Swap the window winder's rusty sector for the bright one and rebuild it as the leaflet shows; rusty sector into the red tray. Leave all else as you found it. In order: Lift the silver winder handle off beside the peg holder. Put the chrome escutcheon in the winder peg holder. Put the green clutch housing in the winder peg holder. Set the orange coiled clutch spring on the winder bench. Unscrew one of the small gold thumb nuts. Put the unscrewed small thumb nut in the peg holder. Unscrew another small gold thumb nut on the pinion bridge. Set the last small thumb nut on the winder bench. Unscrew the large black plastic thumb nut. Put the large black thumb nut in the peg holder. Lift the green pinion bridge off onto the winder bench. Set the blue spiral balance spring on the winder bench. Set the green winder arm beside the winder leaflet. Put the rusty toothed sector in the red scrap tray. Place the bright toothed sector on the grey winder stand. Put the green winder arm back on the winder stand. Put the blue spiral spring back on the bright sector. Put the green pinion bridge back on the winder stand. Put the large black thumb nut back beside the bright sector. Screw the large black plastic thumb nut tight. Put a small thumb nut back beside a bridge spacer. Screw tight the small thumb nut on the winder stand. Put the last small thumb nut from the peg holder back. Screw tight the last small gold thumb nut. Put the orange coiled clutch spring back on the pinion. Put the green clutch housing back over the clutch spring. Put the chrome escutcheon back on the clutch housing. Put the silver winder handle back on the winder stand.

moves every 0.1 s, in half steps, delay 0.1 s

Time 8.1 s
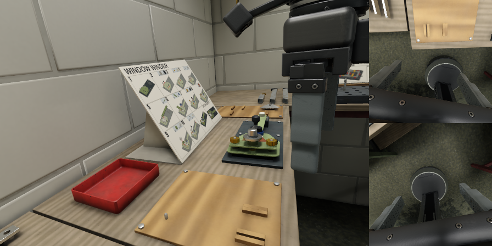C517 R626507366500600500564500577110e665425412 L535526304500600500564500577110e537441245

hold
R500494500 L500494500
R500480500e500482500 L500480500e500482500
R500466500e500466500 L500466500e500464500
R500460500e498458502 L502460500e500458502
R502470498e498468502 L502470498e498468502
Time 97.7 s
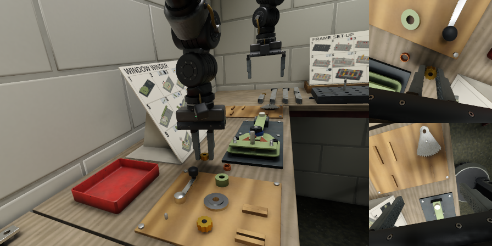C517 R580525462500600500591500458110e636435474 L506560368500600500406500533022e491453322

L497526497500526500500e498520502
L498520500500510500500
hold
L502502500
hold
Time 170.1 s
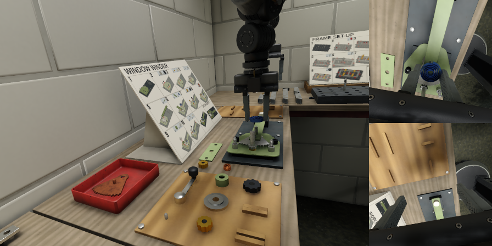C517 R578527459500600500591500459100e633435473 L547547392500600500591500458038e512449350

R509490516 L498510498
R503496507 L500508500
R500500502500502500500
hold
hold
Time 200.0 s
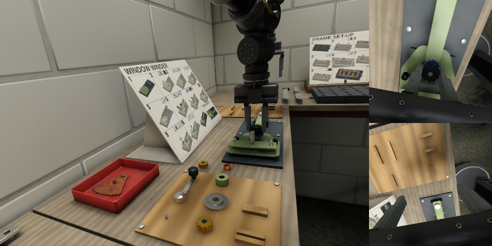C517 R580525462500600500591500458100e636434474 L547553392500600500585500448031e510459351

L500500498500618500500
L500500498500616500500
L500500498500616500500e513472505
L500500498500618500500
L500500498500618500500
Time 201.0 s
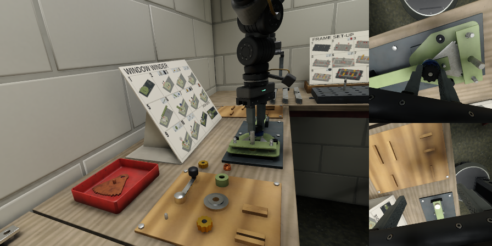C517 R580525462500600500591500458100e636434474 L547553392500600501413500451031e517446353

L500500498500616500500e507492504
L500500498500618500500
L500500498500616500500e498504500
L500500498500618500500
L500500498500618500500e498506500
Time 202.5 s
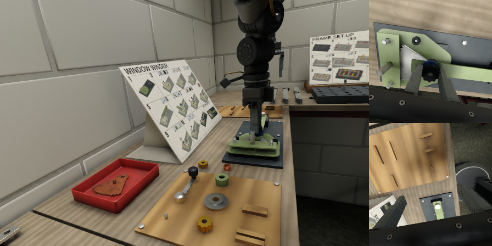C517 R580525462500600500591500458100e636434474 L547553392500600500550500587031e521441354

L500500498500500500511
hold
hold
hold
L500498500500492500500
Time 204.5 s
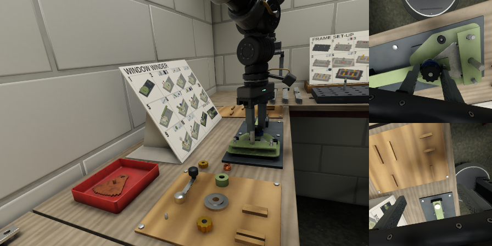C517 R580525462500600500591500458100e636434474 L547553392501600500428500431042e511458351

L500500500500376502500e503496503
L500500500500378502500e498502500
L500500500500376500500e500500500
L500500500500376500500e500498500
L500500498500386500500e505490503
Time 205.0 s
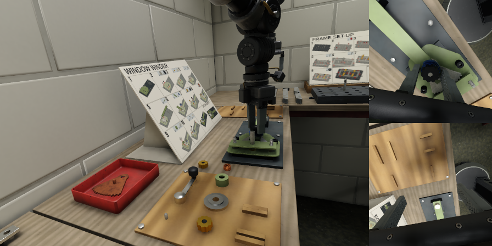C517 R580525462500600500591500458100e636434474 L547553392500600500529500404042e510459350

L500500498500426500500
L500498500500470500500
hold
hold
L500500500500502500460
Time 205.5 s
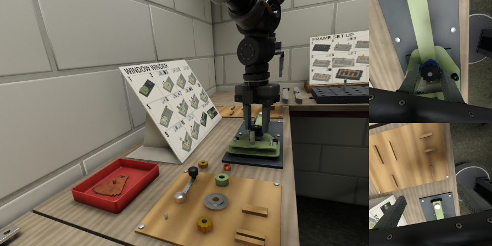C517 R580525462500600500591500458100e636434474 L547553392500600500567500426042e511458351

L500500500500500500460
L500500500500500500460
L500500500500500500462
L500500498
hold
L500500498500508500500e502492500
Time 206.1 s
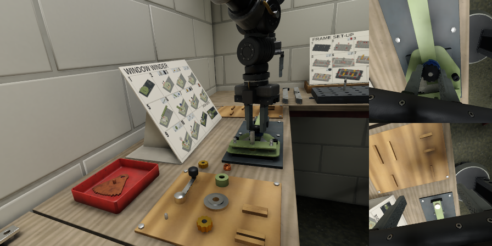C517 R580525462500600500591500458100e636434474 L547553392500600500567500426031e511458351

L500500498500550500500e509480504
L500500498500594500500
L500500498500618500500
L500500498500622500500
L500500498500622500500
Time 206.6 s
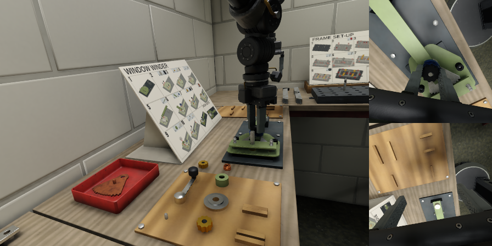C517 R580525462500600500591500458100e636434474 L547553392500600500518500402031e512454351

L500500498500624500500e515472505
L500500498500624500500
L500500498500624500500
L500500498500624500500e519472506
L500500498500624500500
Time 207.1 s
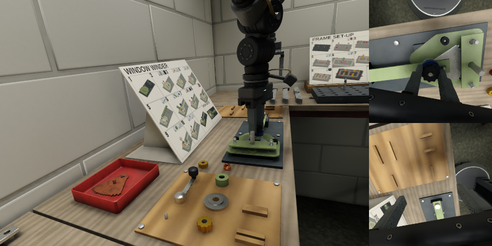C517 R580525462500600500591500458100e636434474 L547553392500600500421500439031e516448353

L500500498500624500500e513482505
L500500498500624500500e505496503
L500500500500624500500e503500503
L500500500500624500500e498504500
L500500500500624500500
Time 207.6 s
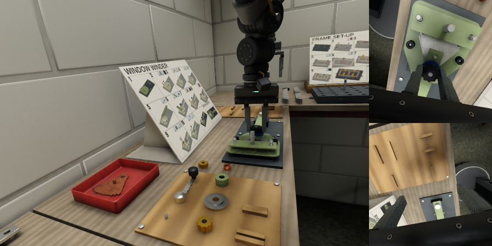C517 R580525462500600500591500458100e636434474 L547554392500600500410500543031e518444354

L500500500500624500500e500502500
L500500498500622500500
L500500498500622500500e498504500
L500500498500624500500
L500500498500616500500
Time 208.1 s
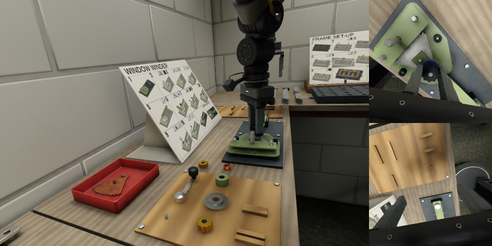C517 R580525462500600500591500458100e636434474 L547554392500600500497500600031e519444354

L500500498500576500500
hold
L500500498500506500500
hold
hold
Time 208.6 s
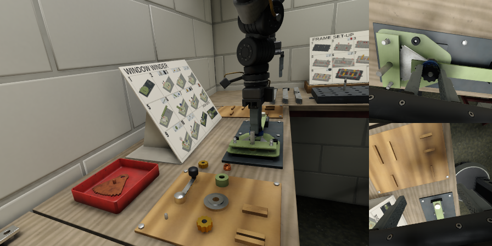C517 R580525462500600500591500458100e636434474 L547554392500600500551500586031e520442354

L500500498500500500511
hold
hold
hold
hold
hold
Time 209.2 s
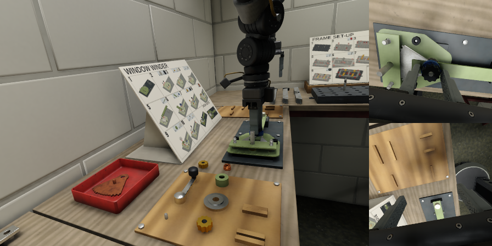C517 R580525462500600500591500458100e636434474 L547554392500600500551500586042e520442354

L500500500500474500500
L500500500500426500500
L500500500500390500500
L500500500500378500500
L500500500500378500500
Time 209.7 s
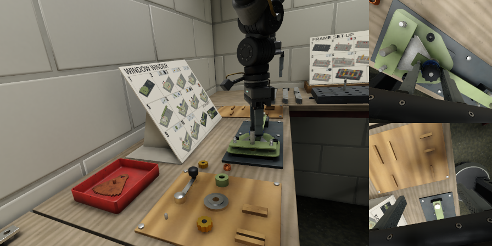C517 R580525462500600500591500458100e636434474 L547554392500600500498500600042e518445353

L500500500500378500500
L500500500500376502500
L500500500500376502500
L500500500500378500500e487524495
L500500500500376500500
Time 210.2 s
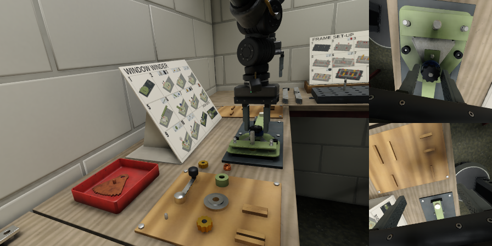C517 R580525462500600500591500458100e636434474 L547554392500600500410500544042e513452352

L500500500500378500500
L500500500500376500500
L500498500500376502500e491518496
L500500500500376502500
L500500500500378502500e503498503
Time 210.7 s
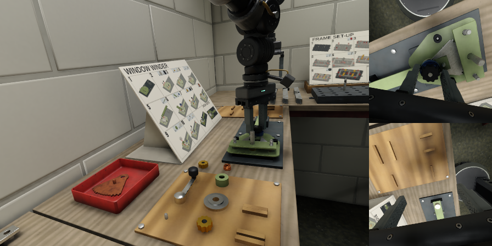C517 R580525462500600500591500458100e636434474 L547554392500600500420500440042e510459351

L500500498500378500500
L500500498500376500500e502492500
L500500500500376500500e500498500
L500498500500378500500
L500500500500376500500e500500500
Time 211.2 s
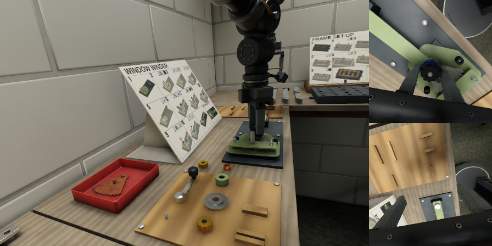C517 R580525462500600500591500458100e636434474 L547554392500600500517500401042e511459351

L500500500500402500500e505490503
L500500500500450500500
L500500498500486500500
hold
L500500500
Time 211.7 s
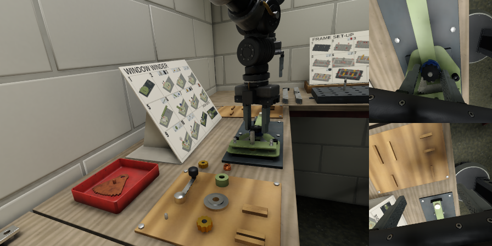C517 R580525462500600500591500458100e636434474 L547554392500600500567500425042e510459351

L500500500500500500460
L500498500500500500460
L500498500500500500460
hold
L500500498500500500490
L500500498500500500490
L500500498500508500490
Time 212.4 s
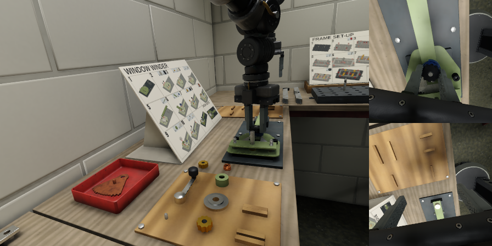C517 R580525462500600500591500458100e636434474 L547554392500600500567500425031e511459351

L500500498500546500500
L500500500500586500500
L500500498500608500500e511474505
L500500498500614500500
L500500498500616500500
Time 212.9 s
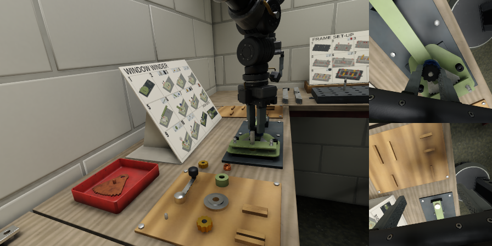C517 R580525462500600500591500458100e636434474 L547554392500600500522500403031e512456351

L500500498500616500500
L500500498500614500500e513474505
L500500498500614500500
L500500498500614500500
L500500498500614500500e515476505
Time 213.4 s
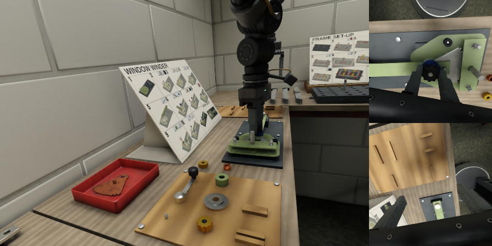C517 R580525462500600500591500458100e636434474 L547554392500600500428500430031e515450352

L500500498500614500500
L500500498500614500500
L500500498500614500500
L500500498500616500500e504494501
L500500498500616500500e498504500
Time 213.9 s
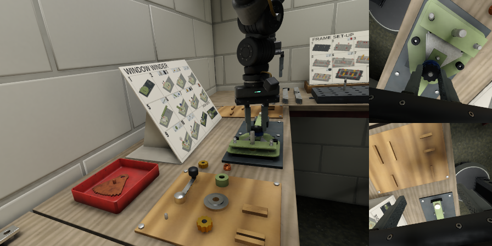C517 R580525462500600500591500458100e636434474 L547554392500600500403500523031e518444354

L500500498500614500500e498504500
L500500498500614500500
L500500498500610500500e498504500
L500500498498586500500
L500500498500558500500
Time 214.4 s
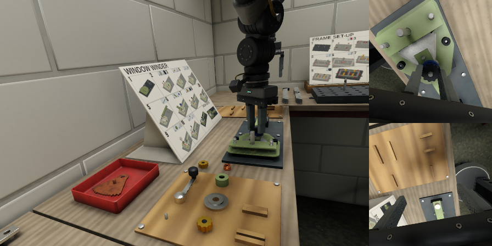C517 R580525462500600500591500458100e636434474 L547554392500600500469500595031e518444354

L500500498500544500500
L500500498500542500500
L500500498500542500500e494510499
L500500498500540500500
L500500498500540500500
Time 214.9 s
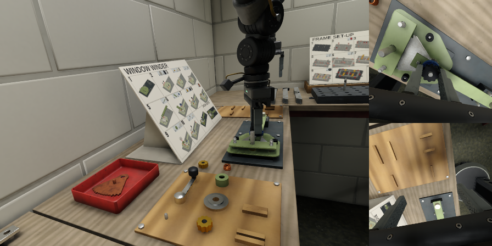C517 R580525462500600500591500458100e636434474 L547554392500600500513500599031e519444354

L500500498500540500500
L500500498500526500500
hold
hold
L500500498498502500512
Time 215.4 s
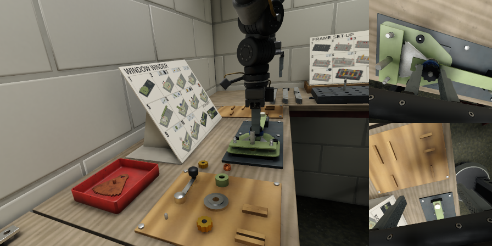C517 R580525462500600500591500458100e636434474 L547554392500600500537500593031e519444354

hold
hold
hold
hold
hold
hold
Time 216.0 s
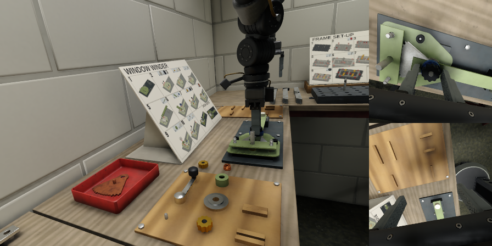C517 R580525462500600500591500458100e636434474 L547554392500600500538500592043e519444354

L500480500
L498458500500498500500
L489434493500490500500
L476428486500476500500
L449460470500448500500
